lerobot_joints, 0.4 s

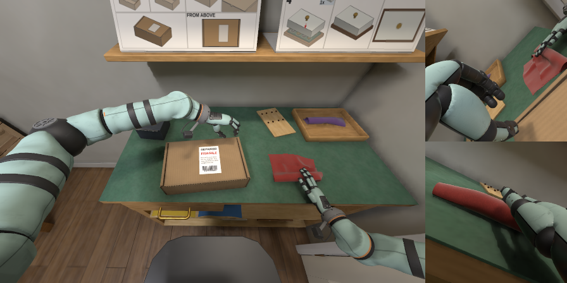R joints 4 88 -61 126 -51 -57 172, 344 -333 -22, 49 34 -80, 87 -17 46, 25, tips 46 87 63, 23 121 81, 4 129 85. L joints 79 42 -69 92 126 -40 -33, 495 -62 144, 2 -39 -92, -3 92 -39, 29, tips 12 -19 104, 18 -60 105, 3 -60 105. Torso joints 221. Base. Head 0 43. Camera 154 -1 537, 62 0 -79, 0 -100 0
{"right_j1.pos": 3.7, "right_j2.pos": 87.7, "right_j3.pos": -60.9, "right_j4.pos": 125.6, "right_j5.pos": -51.2, "right_j6.pos": -57.2, "right_j7.pos": 171.9, "right_grip.pos": 31, "right_thumb_x.pos": 46.3, "right_thumb_y.pos": 86.9, "right_thumb_z.pos": 62.9, "right_index_x.pos": 22.6, "right_index_y.pos": 120.7, "right_index_z.pos": 81.2, "right_middle_x.pos": 3.6, "right_middle_y.pos": 128.6, "right_middle_z.pos": 85.3, "left_j1.pos": 79.0, "left_j2.pos": 41.6, "left_j3.pos": -69.2, "left_j4.pos": 91.6, "left_j5.pos": 126.0, "left_j6.pos": -40.0, "left_j7.pos": -32.6, "left_grip.pos": 35, "left_thumb_x.pos": 12.4, "left_thumb_y.pos": -18.9, "left_thumb_z.pos": 104.2, "left_index_x.pos": 17.8, "left_index_y.pos": -60.0, "left_index_z.pos": 105.0, "left_middle_x.pos": 3.1, "left_middle_y.pos": -60.2, "left_middle_z.pos": 104.9, "t1.pos": 220.5, "forward.pos": 0.0, "left.pos": 0.0, "turn_left.pos": 0.0, "pan.pos": 0.1, "tilt.pos": 43.0}

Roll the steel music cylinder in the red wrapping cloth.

{"right_j1.pos": 3.6, "right_j2.pos": 87.1, "right_j3.pos": -61.0, "right_j4.pos": 124.8, "right_j5.pos": -51.7, "right_j6.pos": -57.0, "right_j7.pos": 172.1, "right_grip.pos": 31, "right_thumb_x.pos": 46.4, "right_thumb_y.pos": 86.9, "right_thumb_z.pos": 62.9, "right_index_x.pos": 22.5, "right_index_y.pos": 120.7, "right_index_z.pos": 81.1, "right_middle_x.pos": 3.7, "right_middle_y.pos": 128.6, "right_middle_z.pos": 85.3, "left_j1.pos": 79.0, "left_j2.pos": 41.6, "left_j3.pos": -69.2, "left_j4.pos": 91.5, "left_j5.pos": 126.0, "left_j6.pos": -40.0, "left_j7.pos": -32.6, "left_grip.pos": 36, "left_thumb_x.pos": 12.6, "left_thumb_y.pos": -19.5, "left_thumb_z.pos": 104.3, "left_index_x.pos": 17.8, "left_index_y.pos": -59.4, "left_index_z.pos": 105.0, "left_middle_x.pos": 3.1, "left_middle_y.pos": -60.2, "left_middle_z.pos": 104.9, "t1.pos": 220.5, "forward.pos": 0.0, "left.pos": -0.1, "turn_left.pos": 0.0, "pan.pos": -0.1, "tilt.pos": 43.0}
